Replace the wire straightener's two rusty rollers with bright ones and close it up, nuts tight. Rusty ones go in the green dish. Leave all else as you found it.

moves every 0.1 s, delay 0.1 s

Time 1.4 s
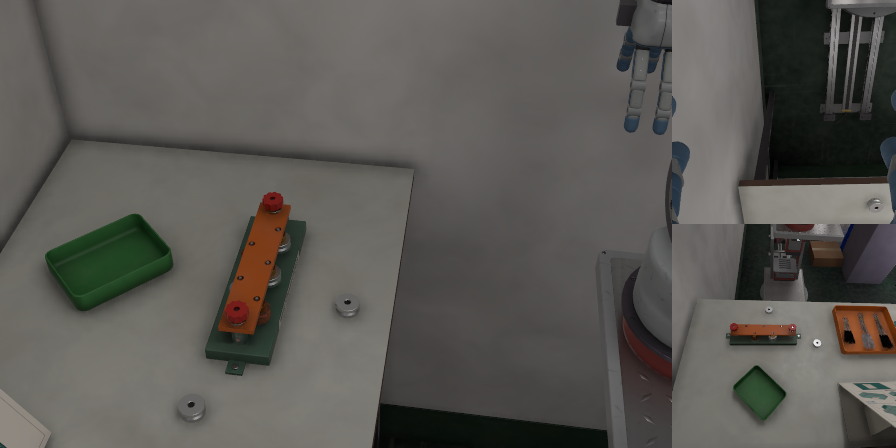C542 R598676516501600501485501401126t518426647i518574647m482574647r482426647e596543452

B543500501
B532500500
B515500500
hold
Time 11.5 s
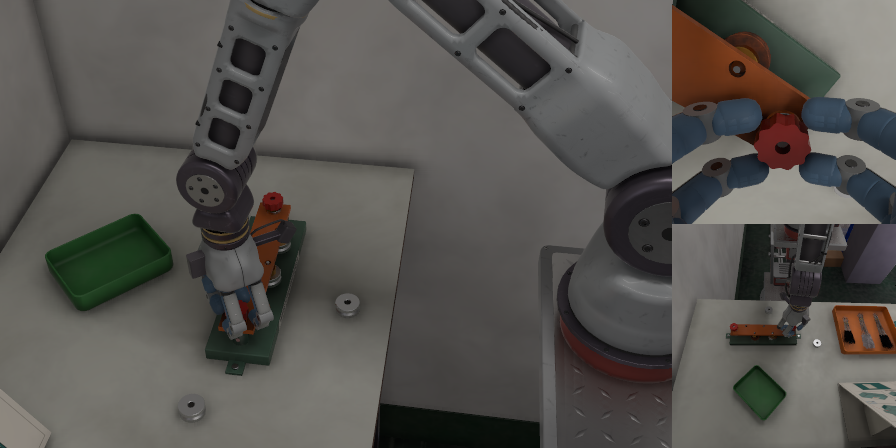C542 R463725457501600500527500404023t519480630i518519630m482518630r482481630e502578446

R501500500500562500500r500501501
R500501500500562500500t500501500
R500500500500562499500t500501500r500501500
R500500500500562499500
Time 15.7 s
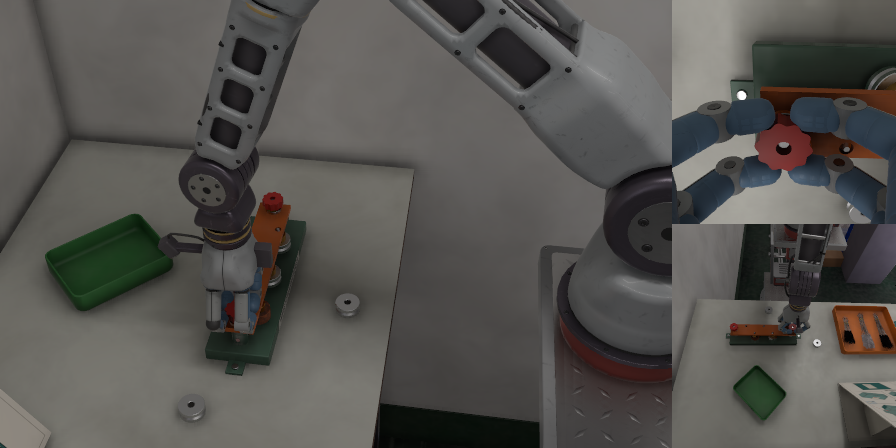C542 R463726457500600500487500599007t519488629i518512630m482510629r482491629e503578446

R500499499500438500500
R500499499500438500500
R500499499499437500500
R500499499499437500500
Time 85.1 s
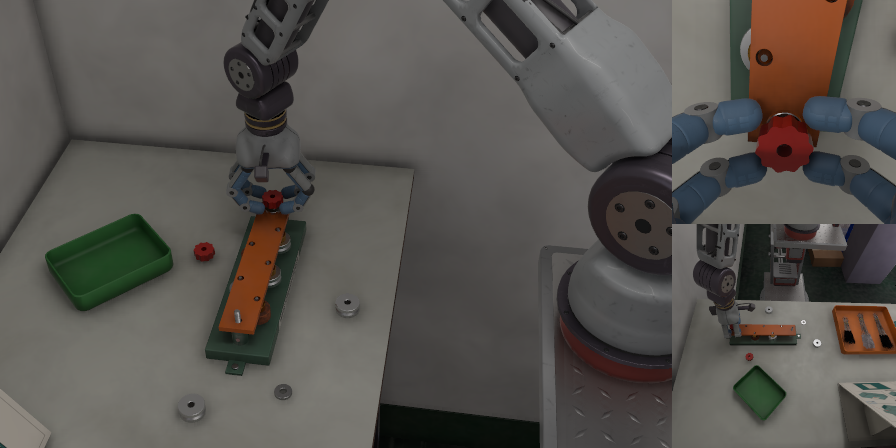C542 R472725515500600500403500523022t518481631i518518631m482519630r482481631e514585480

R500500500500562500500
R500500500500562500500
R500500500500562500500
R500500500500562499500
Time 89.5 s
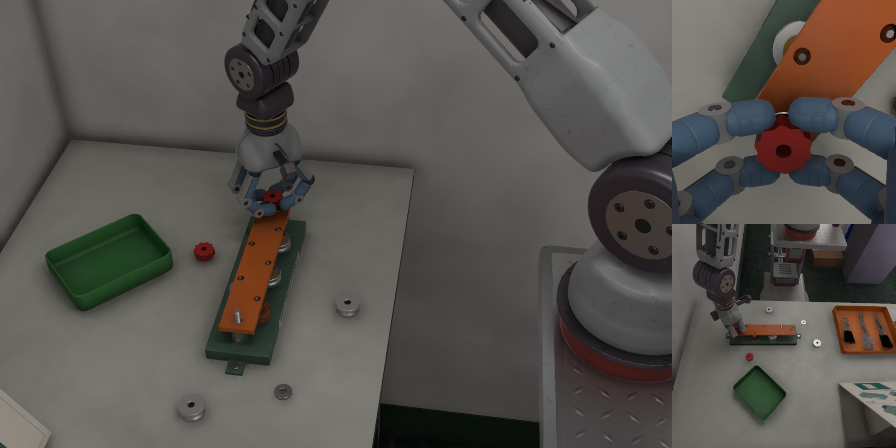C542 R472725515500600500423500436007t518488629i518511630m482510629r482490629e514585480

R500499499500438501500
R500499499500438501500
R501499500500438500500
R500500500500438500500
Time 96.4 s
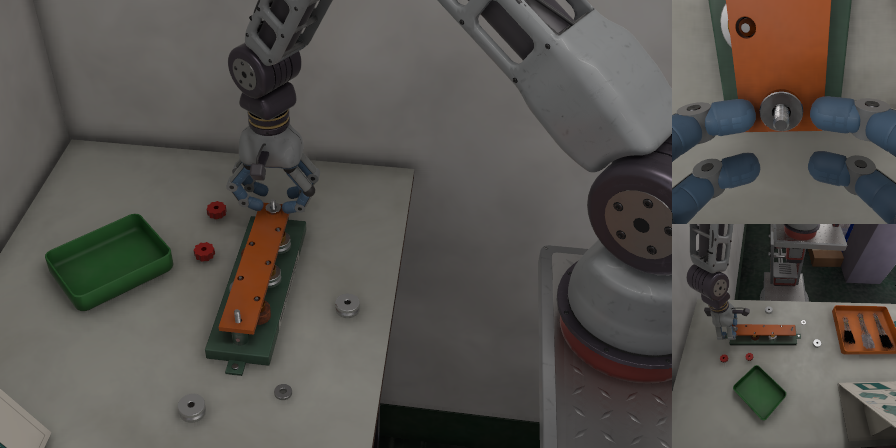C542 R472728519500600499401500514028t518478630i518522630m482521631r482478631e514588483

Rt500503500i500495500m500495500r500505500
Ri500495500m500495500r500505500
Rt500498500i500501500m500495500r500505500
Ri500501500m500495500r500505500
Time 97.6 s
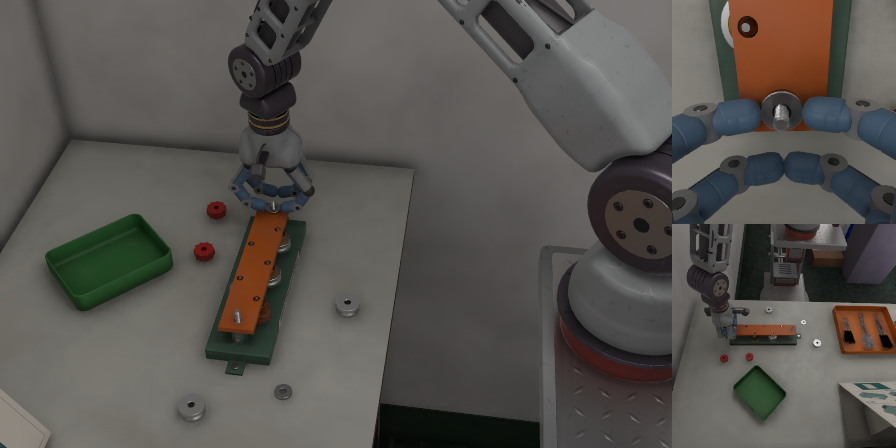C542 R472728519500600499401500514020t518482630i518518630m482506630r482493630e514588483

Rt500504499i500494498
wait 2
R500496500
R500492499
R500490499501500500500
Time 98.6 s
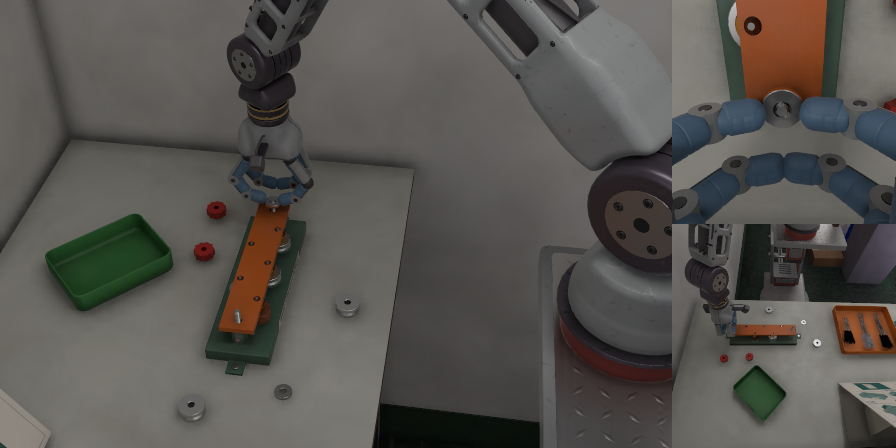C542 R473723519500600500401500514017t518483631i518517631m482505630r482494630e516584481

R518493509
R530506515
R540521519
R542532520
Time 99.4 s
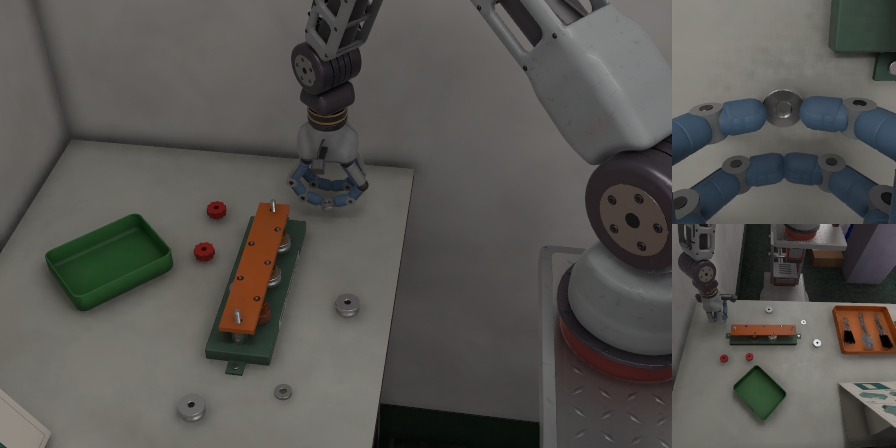C542 R495737530500600500401500514017t518483631i518517631m482505630r482494630e523592496

R501515501
R500507500
hold
hold
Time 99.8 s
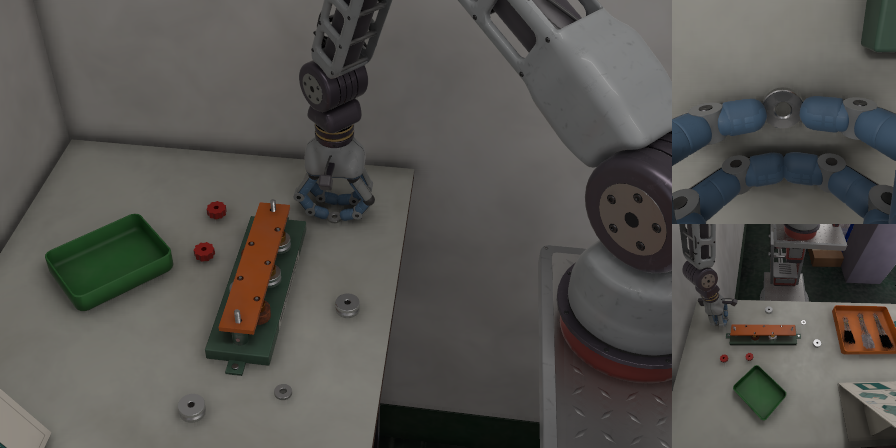C542 R496742530500600500401500514018t518483631i518517631m482506630r482493630e522595497

Rt500503499i500495498m500496498r500504498
R500500500t500501499i500498499m500499499r500501499
Rt500499500i500501500m500501500r500499500
hold
Rt500499500i500502500m500501500r500499500
Rt500498500
Rt500497500i500503500m500504500r500496500
R500498500t500495500i500506500m500511500r500489500
R500489500t500493501i500508500m500515500r500486500
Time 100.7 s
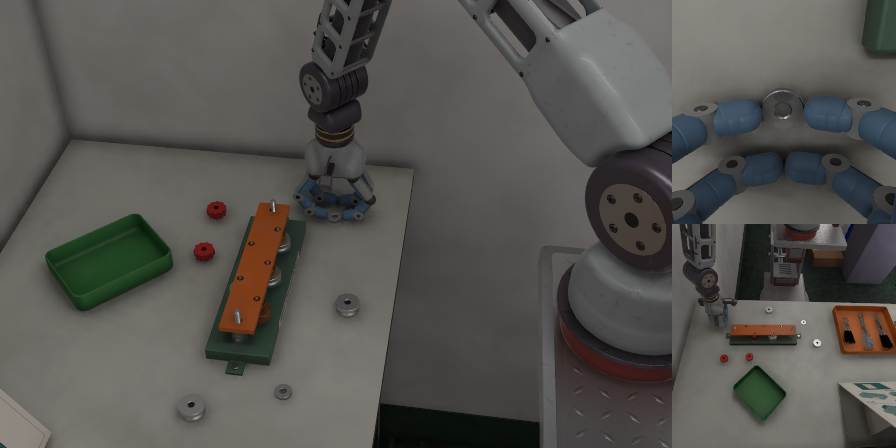C542 R496742530500600500401500514025t518479631i518520631m482511630r482488630e522595497

R500480500t500496500i500506500
R500477500t500499500i500502500
R500482500
R500490500t500501500i500498500
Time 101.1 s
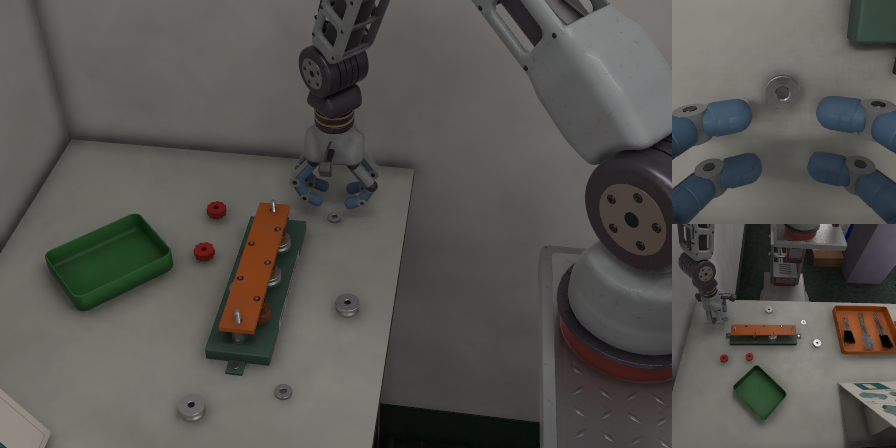C542 R496734530500600500401500514034t518476631i518525631m482522630r482478630e525588494

R500496500i500498500
hold
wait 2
Rt500495506i500505506m500506506r500494506
Rt500483513i500521515m500522515r500478515
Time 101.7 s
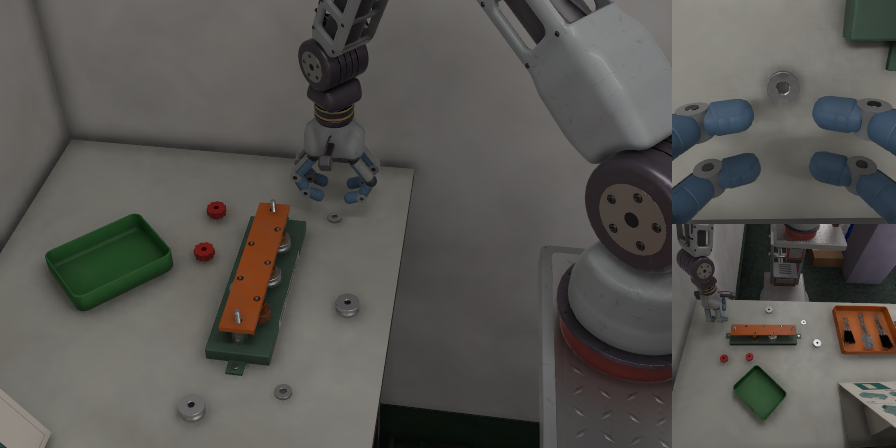C542 R496733530500600500401500514031t518476631i518524631m482523631r482477631e525588494

Rt500466516i500539516m500540516r500460516
Rt500459510i500543509m500543509r500457509
Rr500470502
Rt501482499m500515499r500485499
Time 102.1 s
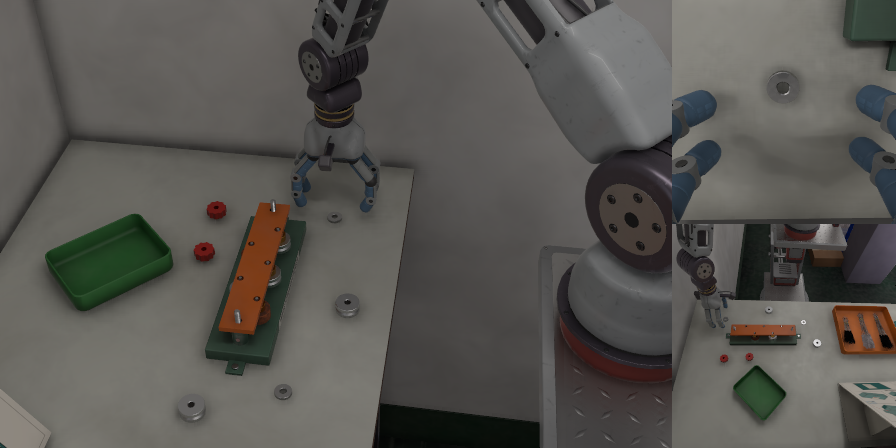C542 R496733530500600500401500514113t518437648i518566648m482565648r482435648e525588494

Ri500504499
hold
R499498499t500504500i500499500m500498500r500502500
R497489496t500508500i500495500m500494500r500505500
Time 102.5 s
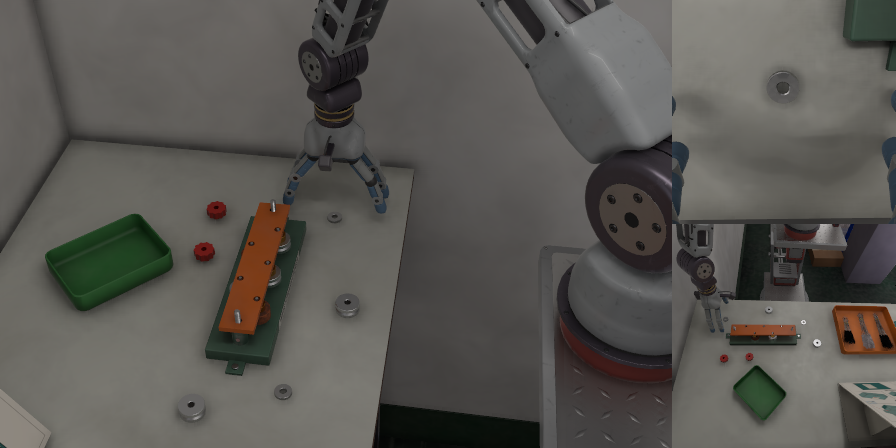C542 R496733530500600500401500514126t519427647i518573647m482574647r482426647e525588494

R494477491t500510500i500492500m500491500r500508500
R489464483t500510500i500490500m500490500r500510500
R484457474t500508499i500490499m500490499r500511499
R478459466t500506499i500489499m500490499r500511499
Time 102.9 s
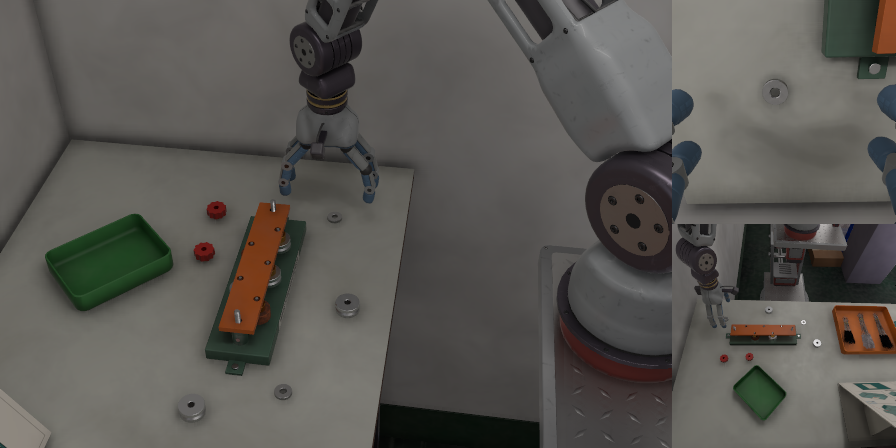C542 R492719524500600501401500514106t519440647i518562647m482562647r482438647e526577485

R474467460t500504500i500489500m500490500r500510500
R471481455t500505500i500489500m500489500r500510500
R470495452t500506500i500489500m500489500r500511500
R470509453t500507500i500488500m500488500r500512500
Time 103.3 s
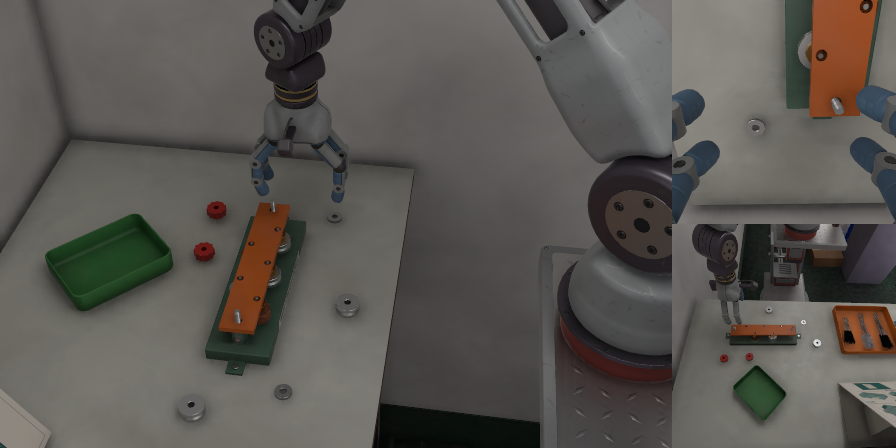C542 R480711505500600501401500514086t519446647i518548646m482549647r482451647e522570471

R472516456t500508500i500495500m500490500r500511500
R477518463t500508500i500495500m500495500r500505500
R481517471t500508500i500496500m500496500r500504500
R487513479t500503500i500499500m500499500r500501500
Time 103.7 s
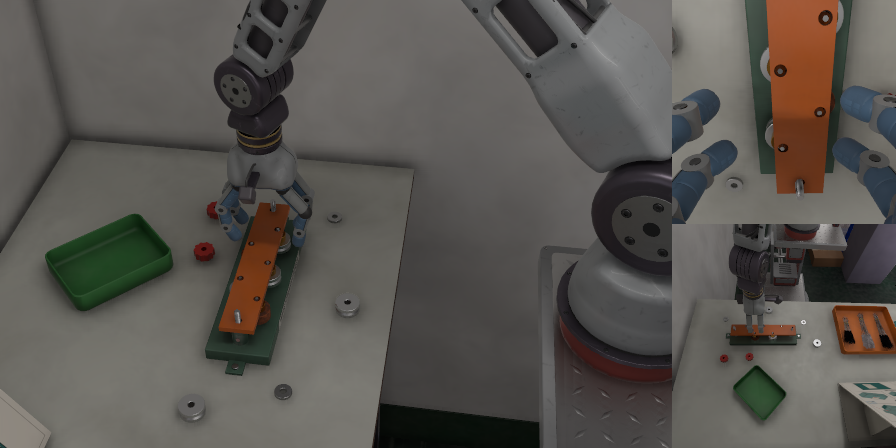C542 R470717490500600501401500514069t519456647i518541646m482540647r482460647e513574464

R491509486t500501500i500492500m500492500r500508500
R496504493t500501500i500499500m500499500r500501500
Rt500504500i500499500
R500500500t500505500i500496500m500497500r500503500
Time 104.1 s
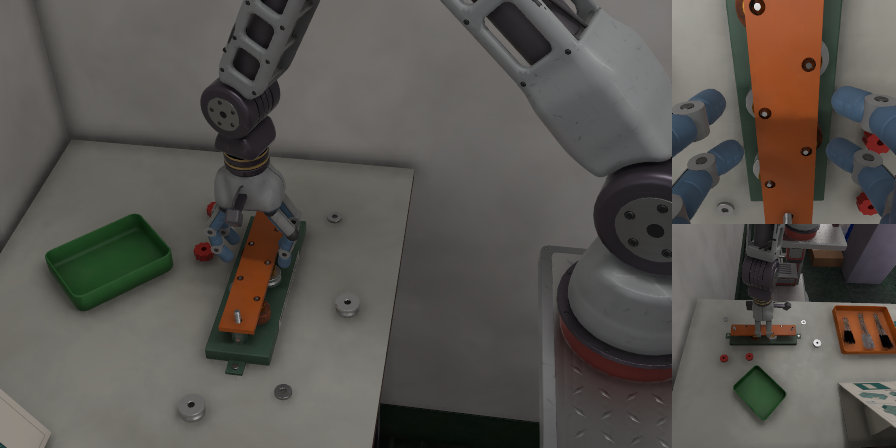C542 R468720486500600500401500514063t519458647i518538646m482537647r482463647e511576462

Rt500501500i500501500m500501500r500498500
R500501500t500501500i500499500m500499500r500501500
R500503501500499499500i500503500m500503500r500497500
R500506501i500502500m500502500
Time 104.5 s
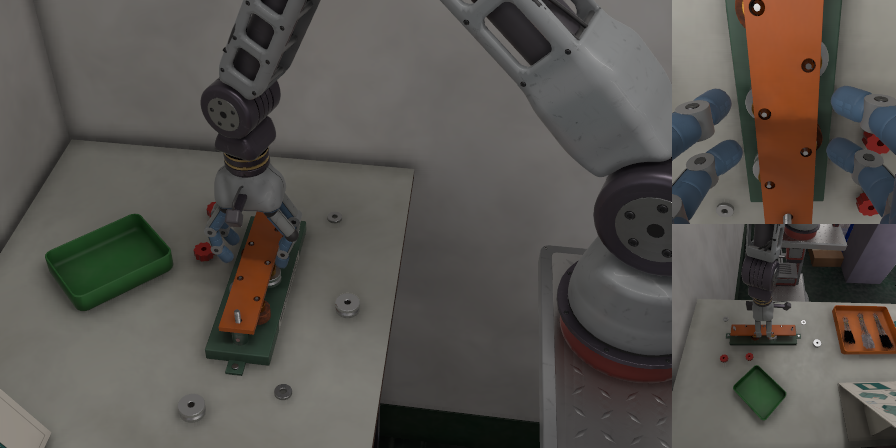C542 R468720486500600500401500513060t519461647i518537647m482537647r482463647e510576463

R500509501
R500512500
R500511500
R499508500
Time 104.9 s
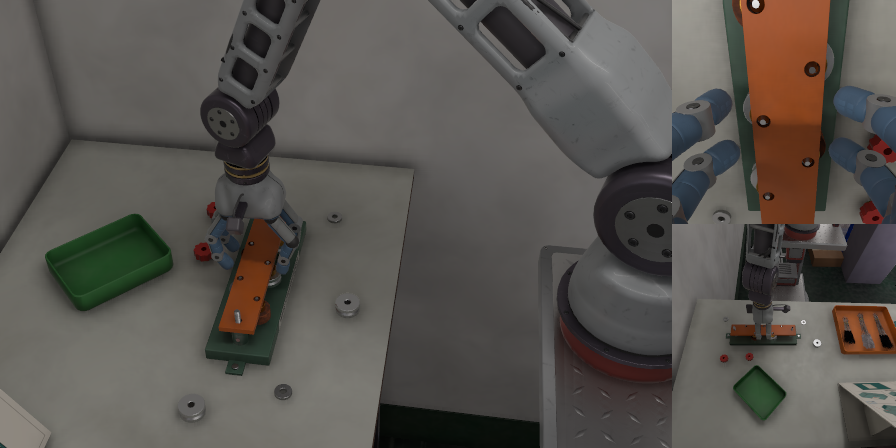C542 R468724486501600500401501513061t519461647i518538646m482538647r482462647e508579464

R500504500
hold
hold
hold
Rt500502500i500498500m500498500r500502500
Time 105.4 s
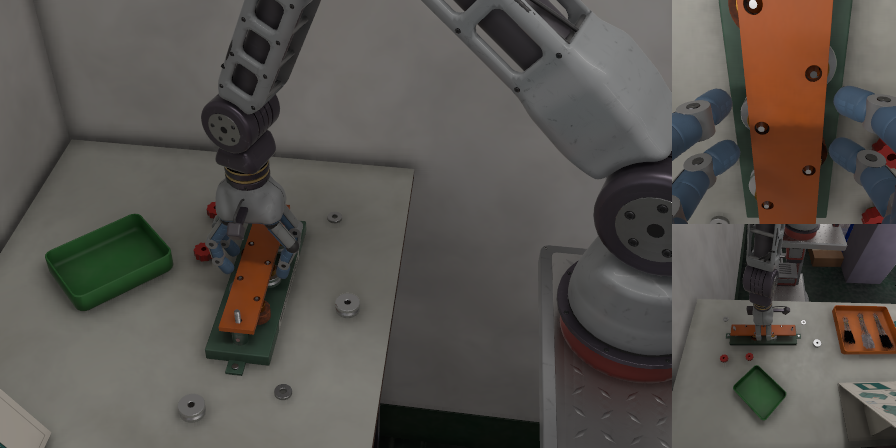C542 R468725486501600500401500513061t519462647i518538646m482538647r482462647e508580464

Rt500505500i500495500m500495500r500505500
Rt500508500i500491500m500491500r500509500
Rt500510500i500489500m500489500r500511500
Rt500511500i500488500m500488500r500512500
Rt500505500i500499500m500499500r500504500
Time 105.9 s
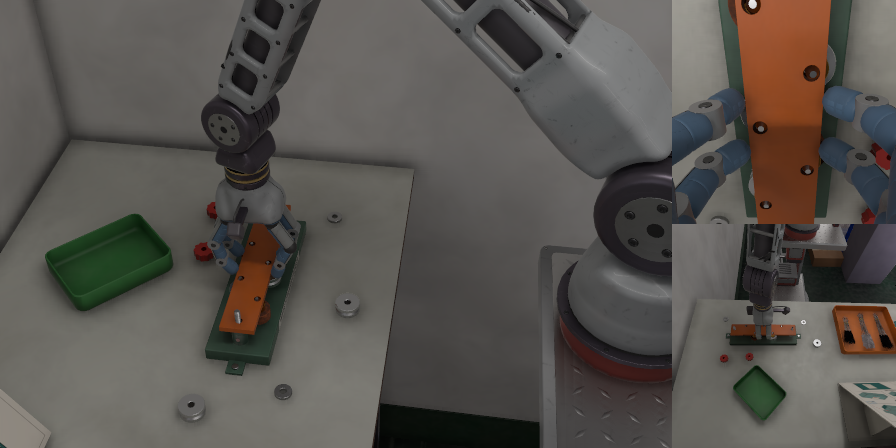C542 R468725486500600500401500513044t519471647i518530647m482530647r482470647e508580464

Rt500513496i500480494m500480494r500520494
Rt500526489i500462483m500462483r500538483
Rt500535483i500450473m500450472r500548473
R500502500t500529486i500458478m500457477r500541478
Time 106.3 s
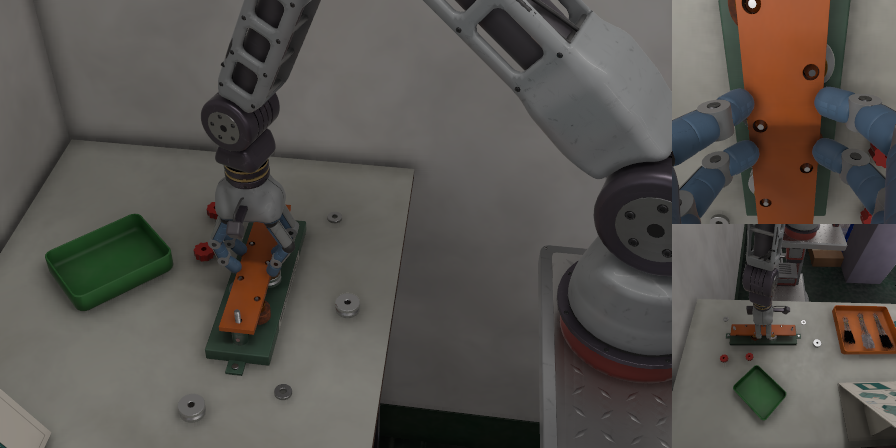C542 R467725486500600500401500513031t519478645i518525645m482525645r482475646e508579464

Ri500458478m500458477r500543477
Rt500527487i500458477r500543476
Rt500528486i500457476m500457475r500544475
hold
R501499500
R501495500
R500491500
R500488500
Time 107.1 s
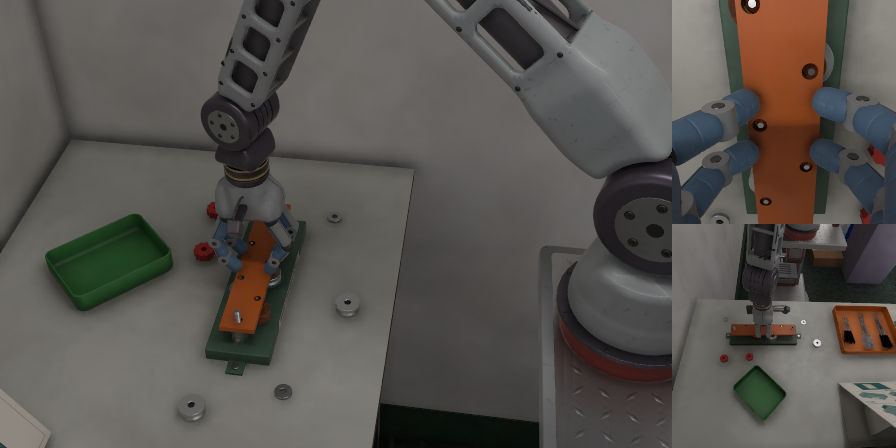C542 R468724486500600500401500513031t519478645i518525645m482525645r482475646e509578463

R500488500
R500488500
R500489500
R499488499
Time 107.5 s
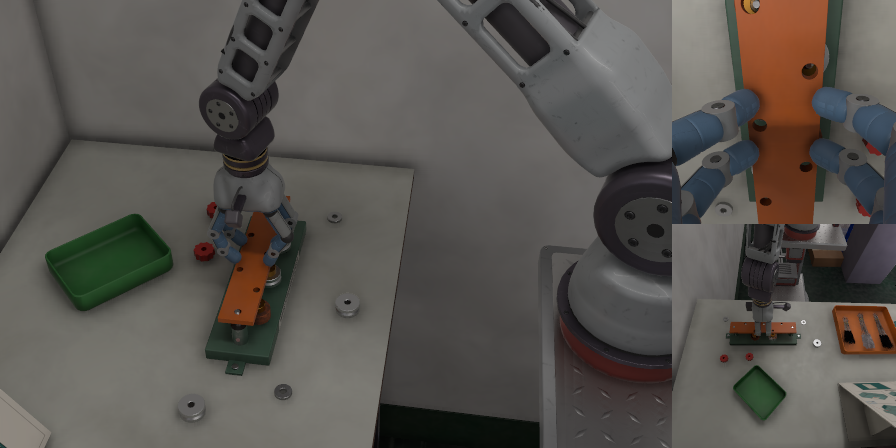C542 R468719486500600500401500513031t519478645i518525645m482525645r482475646e511575462

R493487493
R485487487499501500500
R477494480500502500500
R472501476500503500500
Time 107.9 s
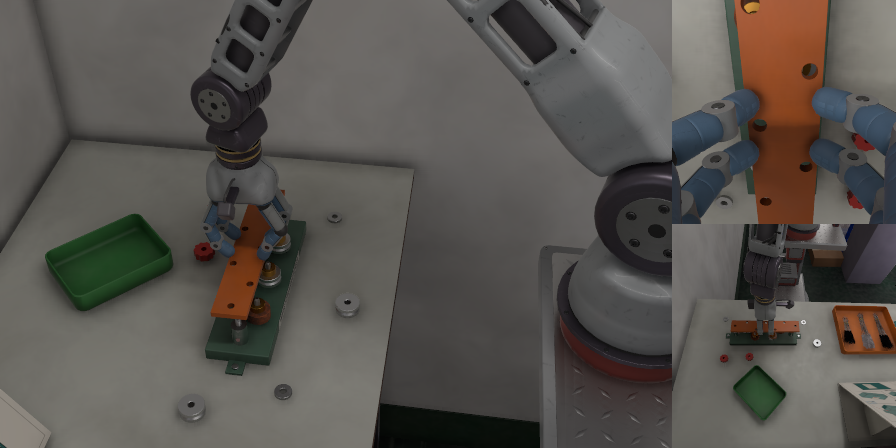C542 R463714482500600500401500514031t519478645i518525645m482525645r482475646e510574458

R471506473500504500500
R470509474500504500500
R470511474500504500500
R471513475500504500500
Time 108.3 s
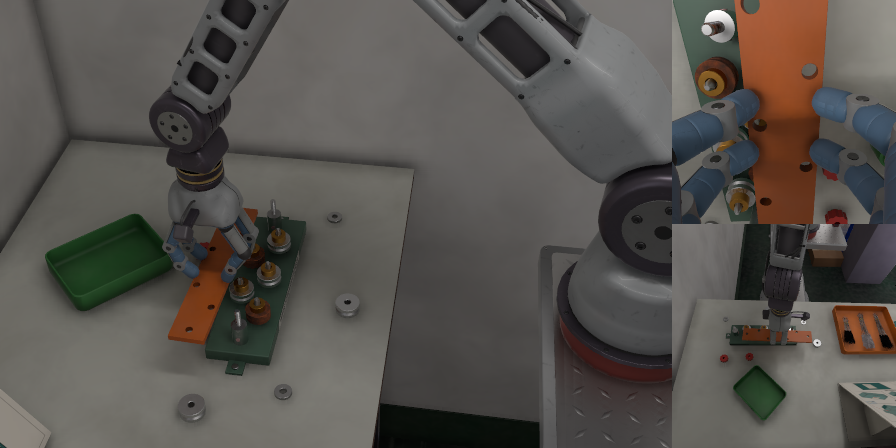C542 R451717471501600500402501519031t519478645i518525645m482525645r482475646e503580451

R472514475500504501500
R472516475500504501500
R473519476500504500500
R475520478500504500500
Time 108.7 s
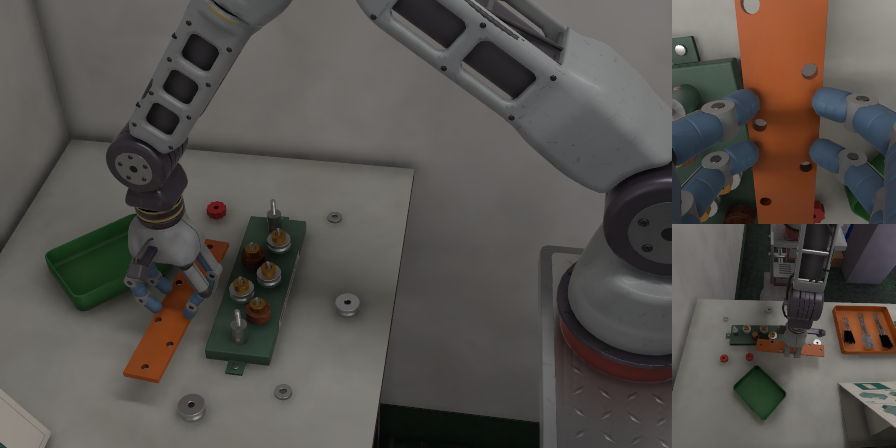C542 R440724461501600500403500525031t519478645i518525645m482525645r482475646e495588446

R477521480499503500500
R480520482499502501500
R485518487500502501500
R490513492
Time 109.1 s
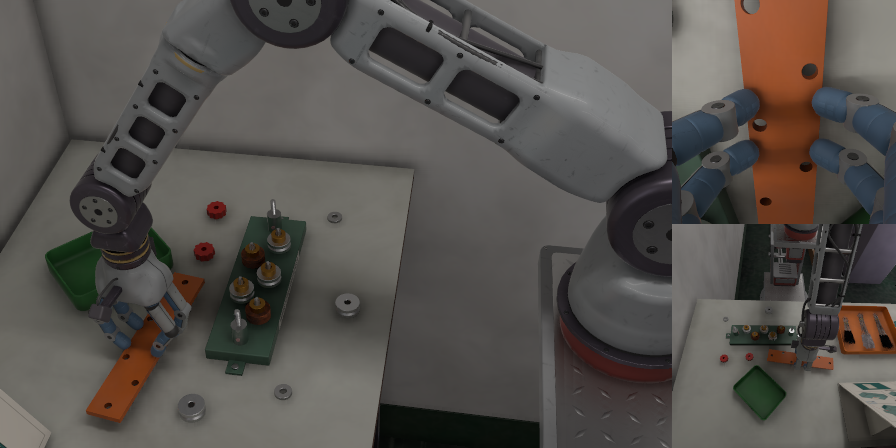C542 R431732454501600500404501529031t519478645i518525645m482525645r482475646e489596442

R495506496
R498501499
hold
hold
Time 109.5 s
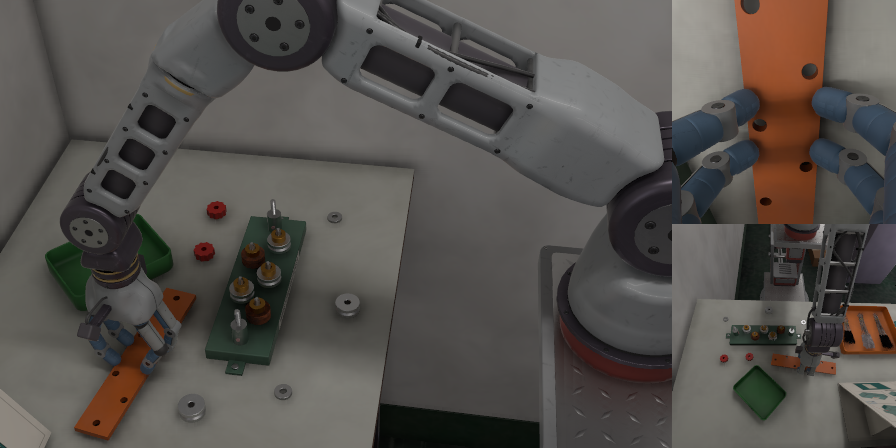C542 R429736451500600500405500530031t519478645i518525645m482525645r482475646e487599441

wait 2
R501501500
R501502500500501500500
R500503500
R500502500
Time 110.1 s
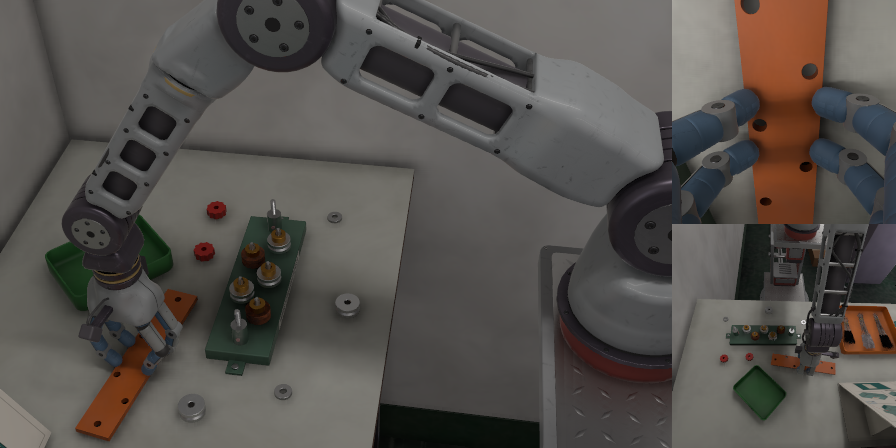C542 R429736451500600500405500531031t519478645i518525645m482525645r482475646e487600441

R500503500
R500502500
R500501500
hold
hold
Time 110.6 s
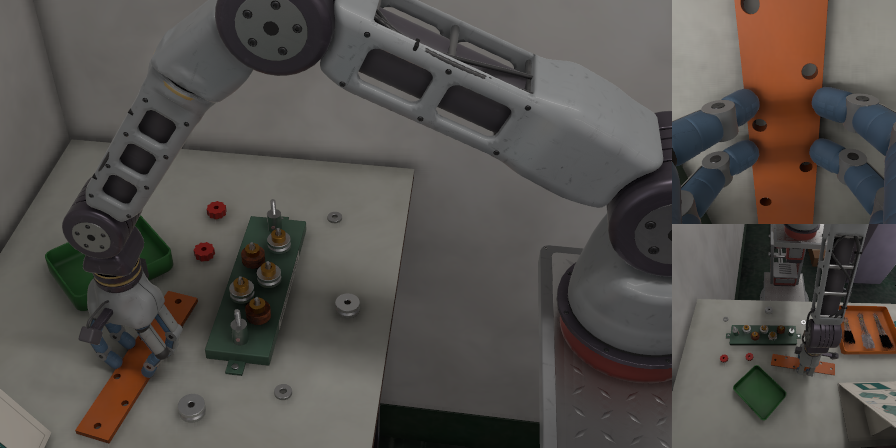C542 R429737451500600500405500531031t519478645i518525645m482525645r482475646e487600441

R500501500t500524489i500460480m500460480r500540479
R500500500t500510496i500479492m500479492r500522492
Rt500492501i500503500m500503500r500498500
Rt500485502i500512501m500512501r500488501
Rt500483502i500514501m500515501r500487501
Rt500487501m500512501r500487501
Rt500497500i500504500m500505500r500495500
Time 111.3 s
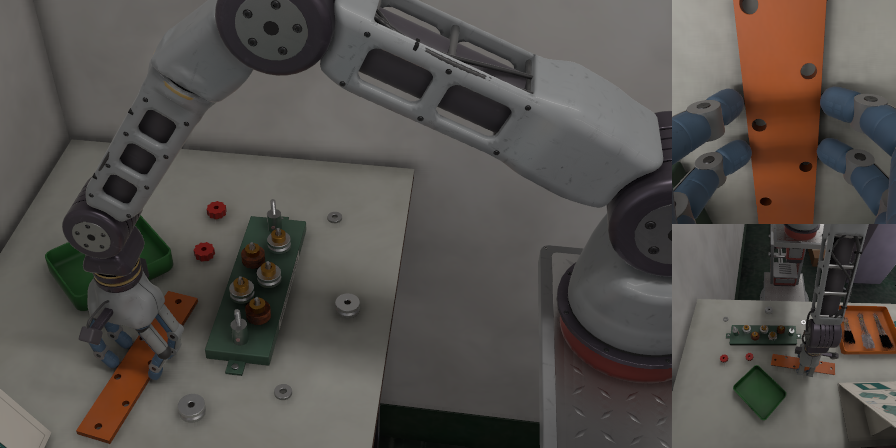C542 R429737451500600500405500531056t519463647i518535646m482535646r482465647e487601441

Rt500501500m500501500r500499500
R500497500m500499500r500501500
R501492501500501500500
R506480502500506500500r500501500
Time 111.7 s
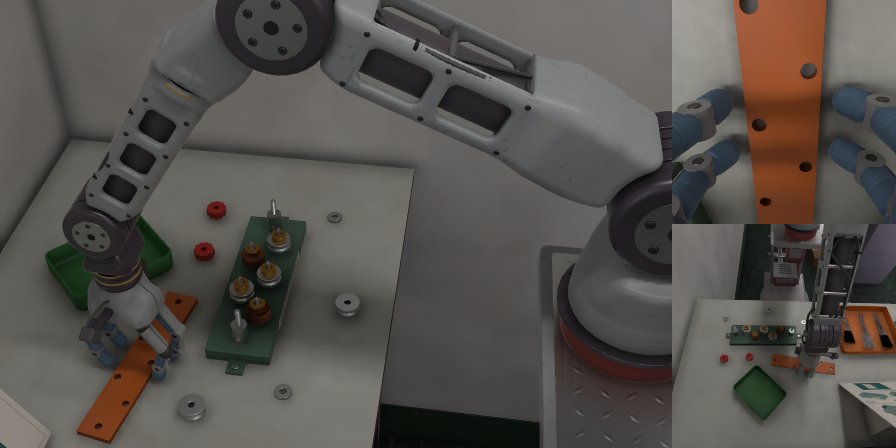C542 R429737451500600500405500531059t519462647i518537646m482538646r482462647e487599441

R513469505500513500500
R522460508500522500500
R531457511500529499500
R539459513500533499500
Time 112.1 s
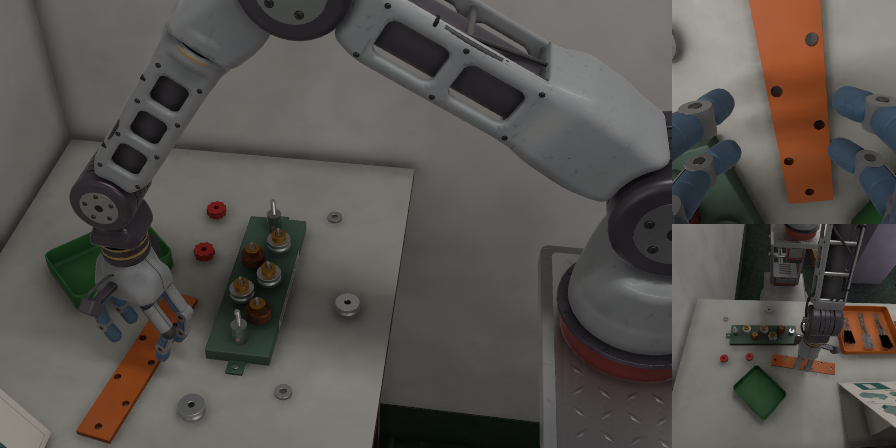C542 R436723454500600500415500552059t519463647i518537646m482537646r482462647e496585442

R543464516500534499500
R547471517500535499500
R550480518500536499500
R549497517501534499500
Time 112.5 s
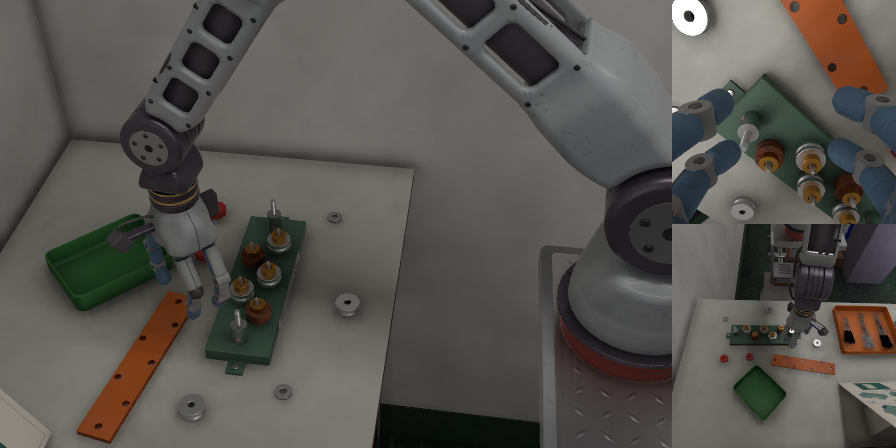C542 R454709460500600499450500586059t519463647i518537646m482537646r482462647e510570446

R545513516501530499500
R534524512500524499500
R523527508500518500500
R512525504500512500500
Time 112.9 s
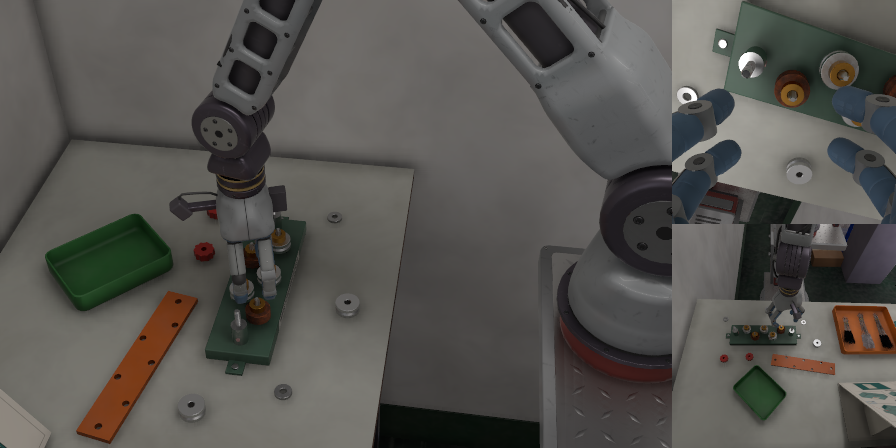C542 R470715467500600499488501599059t519463647i518537646m482537646r482462647e512570451

R508519503500508500500
R503510502500505500500
hold
hold
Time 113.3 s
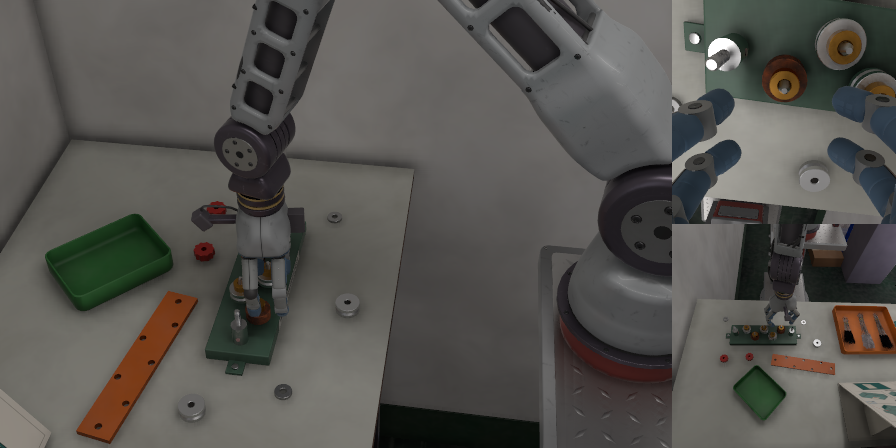C542 R473722468500600499498501600059t519463647i518537646m482537646r482462647e510573453

hold
Rt500504500i500497500m500497500r500504500
Rt500507500i500493500m500493500r500507500
Rt500510500i500490500m500490500r500510500
Rt500511500i500489500m500489500r500511500
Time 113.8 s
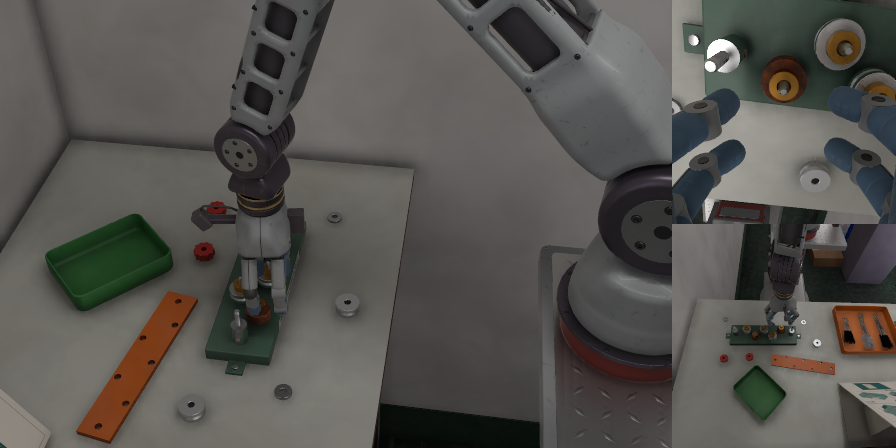C542 R473721468500600499498501600047t519469647i518532646m482532647r482468647e510573453

Rt500505499i500494499m500494499r500507499
Rt500516495i500478493m500478493r500523492
Rt500502500i500499500m500499500r500502500
Rt500500501i500500501m500500501r500501501
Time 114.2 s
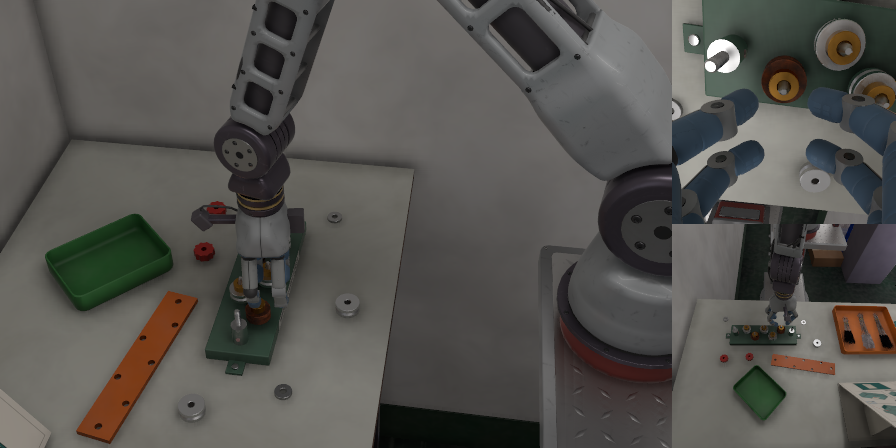C542 R473721468500600499498501600018t519483644i518516643m482516643r482485643e510573453

Ri500507504m500507504r500492504
Rt500498501
R500502499i500501501m500501501
R500505499501499500500r500499500
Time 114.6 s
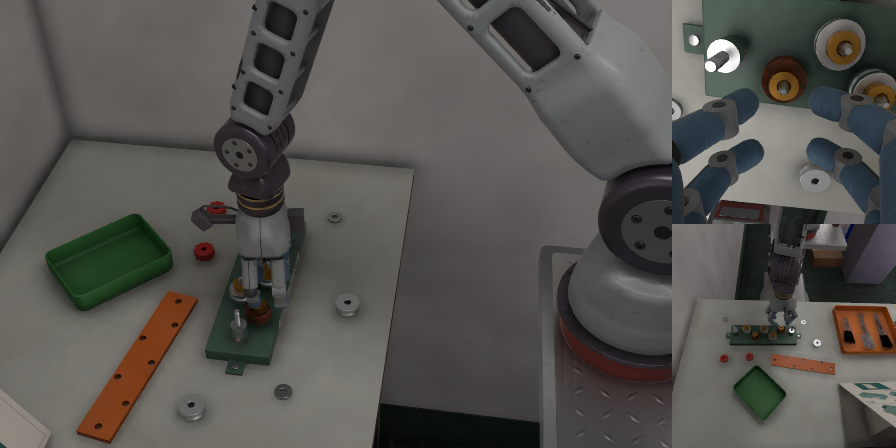C542 R473722467500600499498501600030t519477647i518523647m482523647r482478647e509573453

R499509499
R499513500
R500515500
R500513500
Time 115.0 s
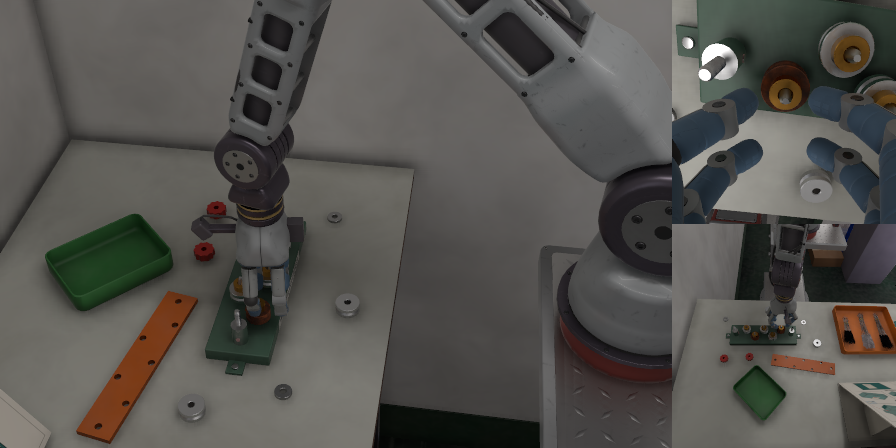C542 R473726467500600500497500600030t519477647i518523647m482523647r482477647e507575453

R500509500
hold
hold
hold
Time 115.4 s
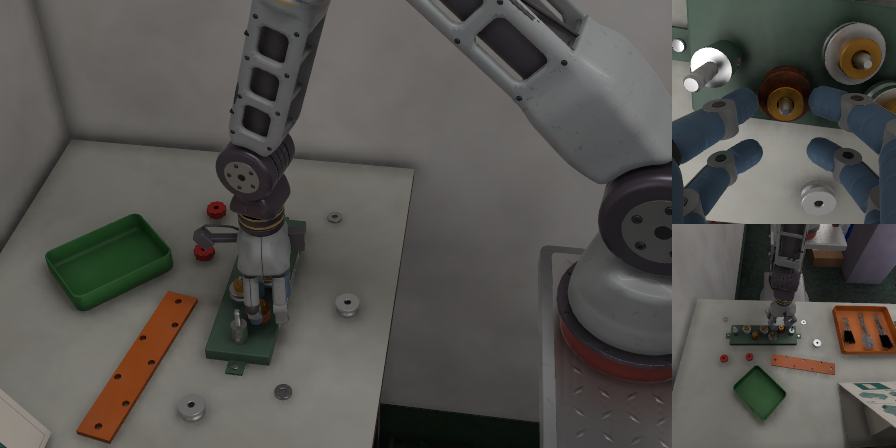C542 R473729467500600500497500600030t519477647i518523647m482523647r482477647e505578454

Rt500504500i500496500m500495500r500504500
Rt500505500i500495500m500494500r500505500
Rt500505500i500495500m500494500r500505500
Rt500505500i500494500m500494500r500505500
Rt500505500i500494500r500505500
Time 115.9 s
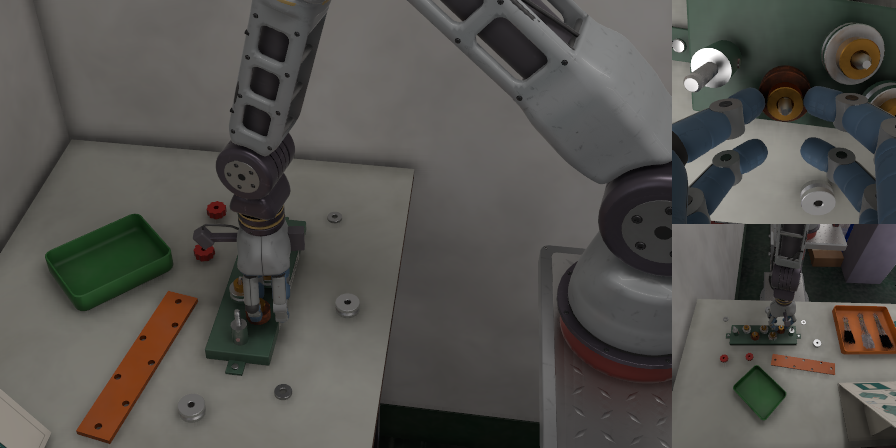C542 R473729467500600500497500600021t519482647i518519647m482517647r482482647e505578454

Rt500501499i500498499m500498499r500501499
Rt500504498i500492497m500494497r500506498
Rt500508497i500486495m500489495r500510496
Rt500510496i500483493m500487494r500513495
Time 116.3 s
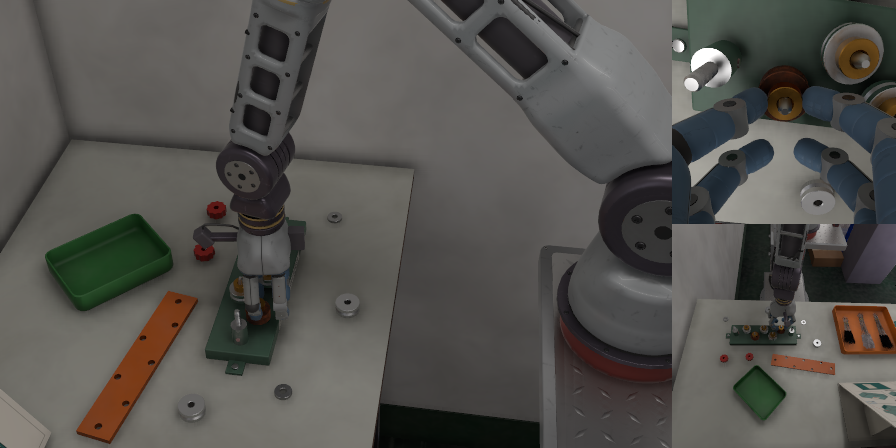C542 R473729467500600500497500600019t519484646i518519647m482513646r482485646e505578454

hold
R500497500t500510496i500482493m500493498r500507497
R500492500
R500486500
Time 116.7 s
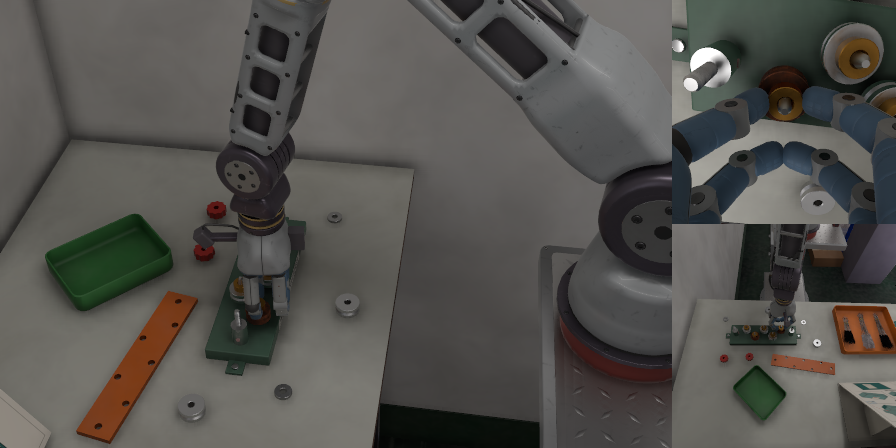C542 R473728467500600500497500600017t519485646i518518647m482505643r482493643e506577454

R500484499t500511496i500484494
R503486497
R509489493
R517497487
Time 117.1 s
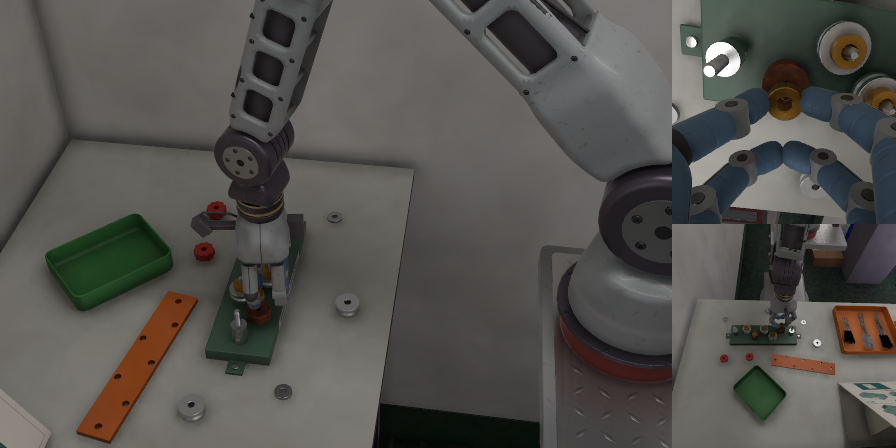C542 R474722467500600500497500600016t519485646i518517647m482505643r482493643e510572452

R525509480
R528521478500500499500
R527527479
R520528484
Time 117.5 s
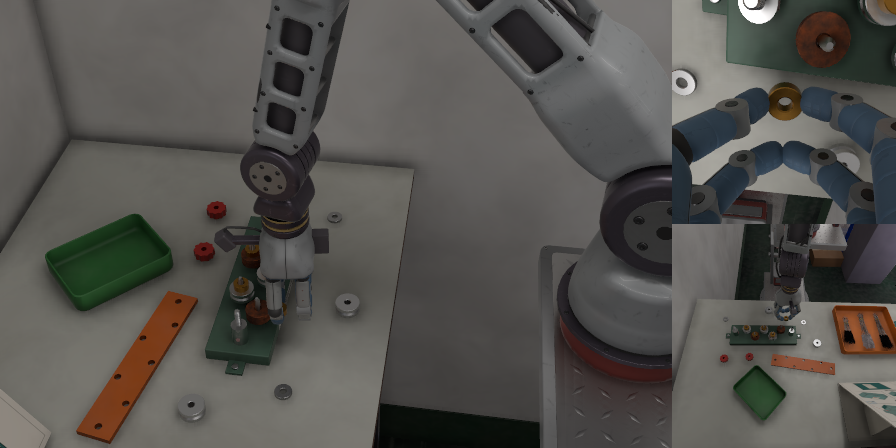C542 R484727459500600500497500600016t519485646i518517647m482505643r482493643e507574450

R514525490
R507521495
R503516498
R500511499
